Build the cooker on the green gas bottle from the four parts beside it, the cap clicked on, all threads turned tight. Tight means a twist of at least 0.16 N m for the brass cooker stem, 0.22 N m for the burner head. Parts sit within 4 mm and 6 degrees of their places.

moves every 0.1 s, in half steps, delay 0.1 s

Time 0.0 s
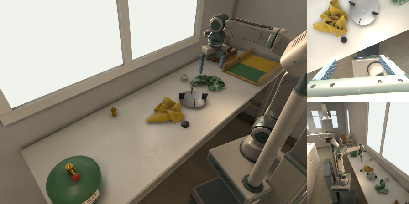C538 R571633481501600499592500539110e637587424

hold
R500496500
R500488500e500490500
R500478500e500476500
R500468500e500464500
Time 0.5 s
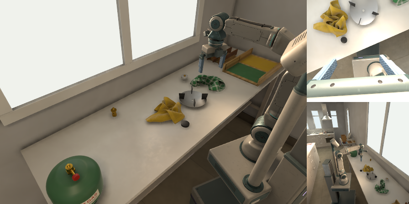C538 R571631481501600500592500539110e637587424

R500460500e500458500
R500450500e500456500
R500444500e498456501
R500448500e498456501
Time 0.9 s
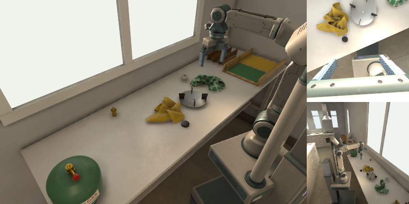C538 R571622481501600500592500539110e637578424

R500456500e500456500
R501458502e502456499
R503456501e500456500
R500454500e500456500
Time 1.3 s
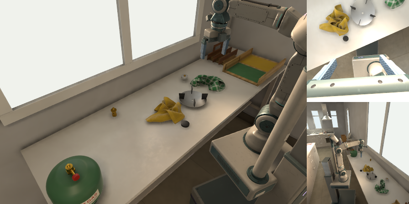C538 R571612481501600499592500539110e637569425

R500458500e500456500
R500458500e500456500
R500456500e500456500
R500454500e500456500
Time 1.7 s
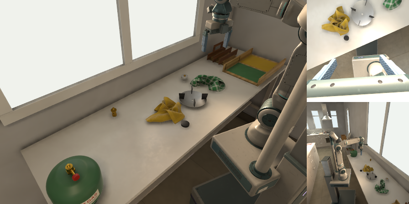C538 R571603481501600499592500539110e637560425

R500456500e500456500
R500458500e500456500
R500458500e500456500
R500458500e500456500
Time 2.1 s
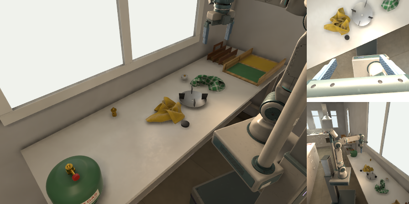C538 R571594481501600499592500539110e637551425

R500456500e500456500
R500456500e500456500
R500460500e502456499
R500466500e502456499
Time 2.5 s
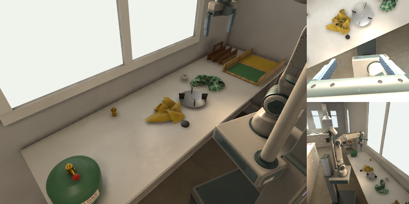C538 R571585481501600500592500539110e637542425

R502476499e502464499
R502488499e502482499
hold
hold
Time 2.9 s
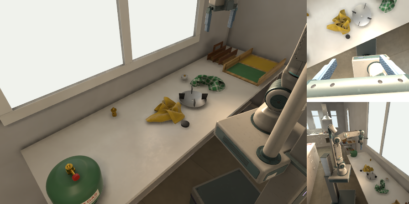C538 R571581481501600499592500539110e637534424

hold
hold
B497500503
B488500510
B475500522
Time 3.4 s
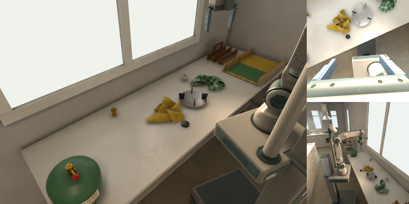C538 R571581481501600499592500539110e637535424

R501496495 B463499533
B452498543
R501498497 B444497550
B438497554
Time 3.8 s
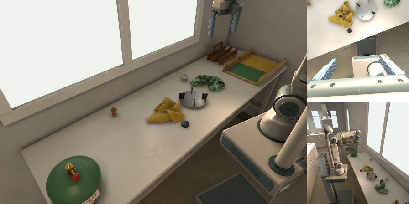C538 R571580463501600499588500547110e642535411

R502498496 B434497556
B432496557
B433496558
B436497555
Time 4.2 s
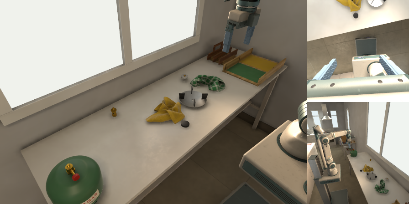C538 R577580426501600500580500561110e655535388

B442497547
B450498542
B460498534
B472499523
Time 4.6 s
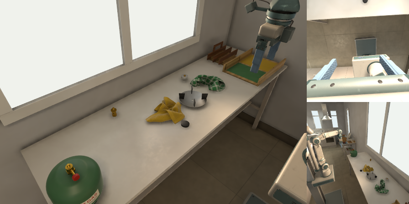C538 R587580394501600500570500572110e669535368

B484499513
R497502506 B497500506
B509500512
B521500527
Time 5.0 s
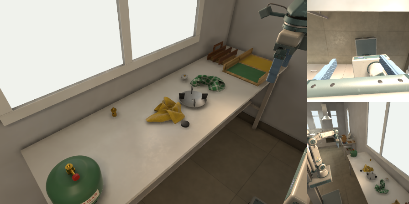C538 R591580385501600500566500575110e675535362

R498500501 B532501545
R497500499 B541502560
B548503569
R497500499 B553503574
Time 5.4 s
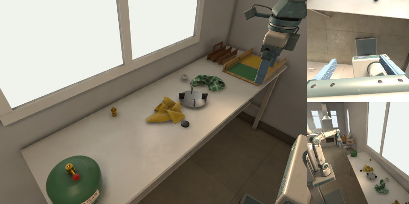C538 R579580383501600500558500581110e664535369

R499500498 B556504578
B556504579
B554504576
B550504568
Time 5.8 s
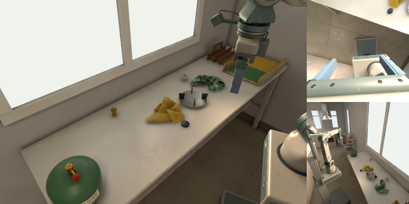C538 R556580373501600500539500592110e643535378

B543503559
B534502546
B524502530
R504498502 B513501516
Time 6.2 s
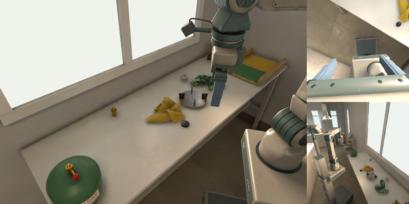C538 R539581361501600500522500597110e624535382

B506501501
B510501488
B522501478
R492502502 B535500467
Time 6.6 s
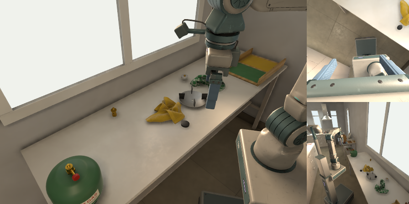C538 R536580361501600500520500598110e620535382

B546499456
R498500504 B554498448
B561497443
B566497439
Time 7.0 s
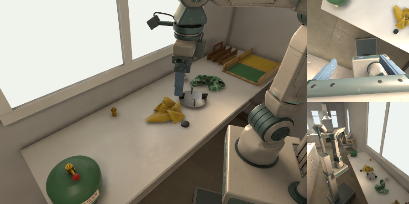C538 R518580375501600500530500595110e603535388

B569496437
R499500503 B569496436
B567495436
B564496442
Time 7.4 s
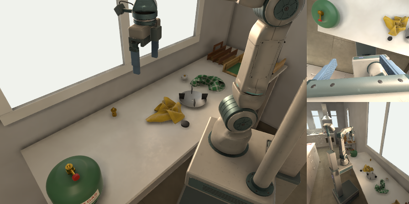C538 R491580403501600500546500589110e579535401

B559496448
R502500499 B551497456
B542498463
B531498475
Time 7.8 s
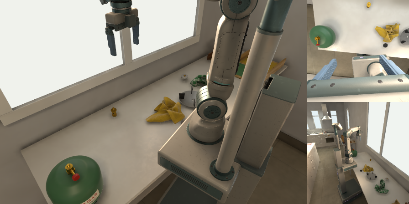C538 R473580432501600500560500580110e559535416

B520499484
R502498496
hold
hold
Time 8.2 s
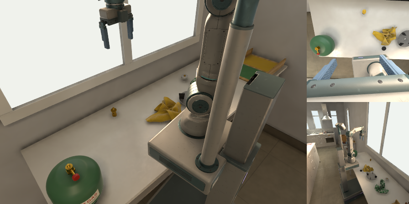C538 R467581443501600500564500577110e552535422

hold
hold
hold
hold
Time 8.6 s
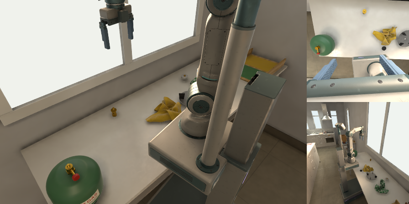C538 R468580442501600500564500577110e552535422

R500500500
hold
hold
R496520509500490500460
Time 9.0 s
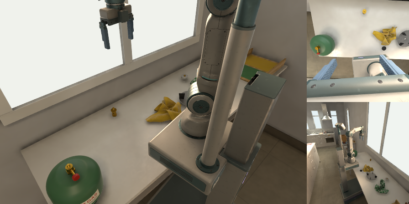C538 R468580442501600500564500577110e552535422

R489544520500480500460
R481570532500468500460
R477584536500460500490
R477596541500454500500
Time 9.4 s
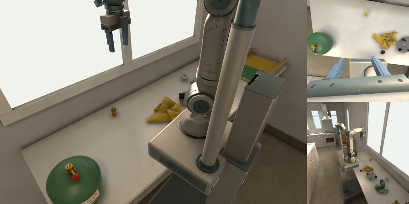C538 R466588446501600500553500585069e550535422

R475600544501452502500
R473602545501452502500
R474602543503452501500
R474602543502452499500
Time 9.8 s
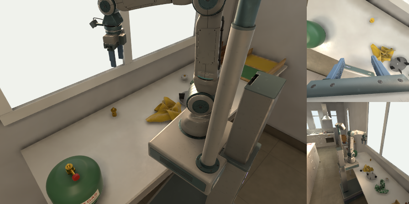C538 R460609455501600500522500598068e542535425

R475600544500450500500
R474600547500450500500
R475602544501452502500
R474602543501452502500
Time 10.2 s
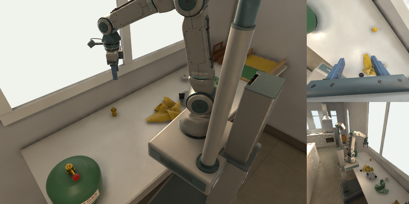C538 R455631464501600500486500599068e528537430

R475602544501450502500
R475602544500450500500
R475602544500452500500
R473602545501452502500
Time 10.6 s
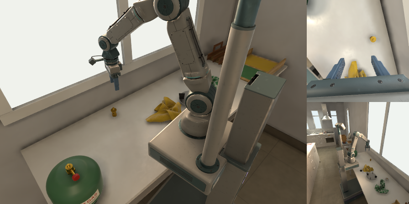C538 R450652473501600500453501588068e513543438

R473602545501452502500
R475600544503450501500
R474600543502450499500
R475602544500452500500
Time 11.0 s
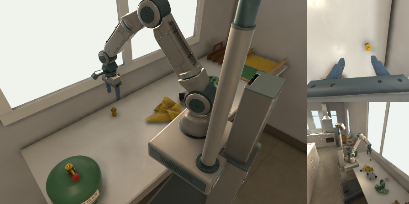C538 R444674482500600500425500566068e499554450

R475600544501454502500
R480584537501460502500
R483562526501468502500e471548533
R489540518500480500500
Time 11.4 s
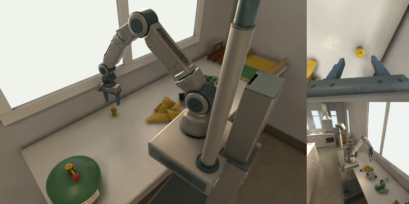C538 R439694490500600500408501539068e490568463

R494524510500490500500
R499510505
R501502502501498502500
hold
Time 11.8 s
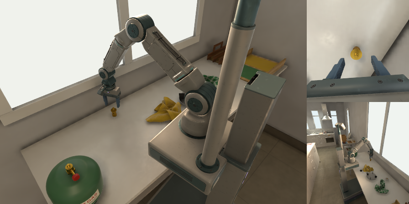C538 R438700493500600500404500529068e487573466

hold
R501516497
R504534495
R504550495
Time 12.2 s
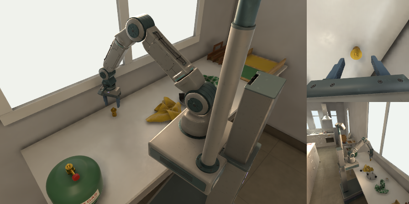C538 R438701493500600500404500529068e487573466

R502554496
R502548496
R502534499
R500520500
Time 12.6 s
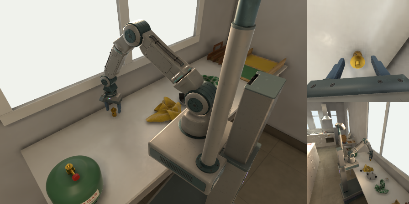C538 R439712492500600500404500529068e483580468

R500512500
hold
hold
R500498500500500500460
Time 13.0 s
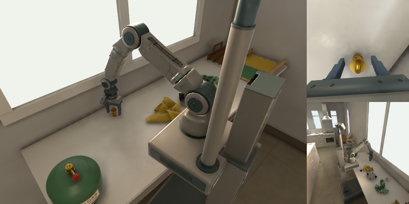C538 R439715492500600500404500529068e482582469

R500500500500500500460
R500500500500500500462
hold
hold
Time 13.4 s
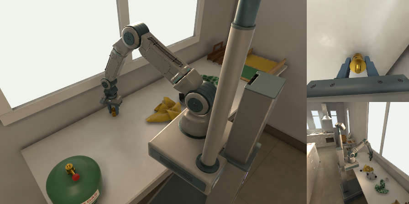C538 R439714492500600500404500529035e482582469

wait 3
R500492500
R501482497500498500500
R498470485500492500500
R497464467500482500500
R492450442500470500500
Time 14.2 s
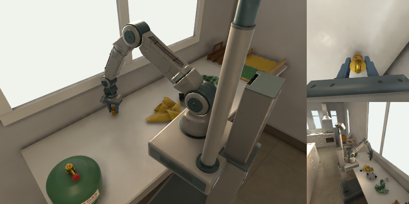C538 R439711491500600500404500526035e483579468

R490438423500460500500
R491432413499456498500
R492434410499456498500
R490436411500456500500
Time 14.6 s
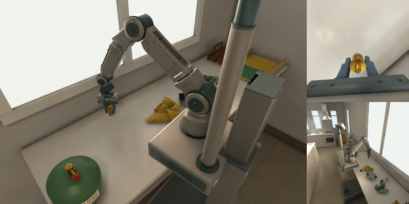C538 R437700476500600500400500501035e486569460

R490436411500456500500
R491436408500456500500e524460449
R490438406499456498500
R490438406499456498500
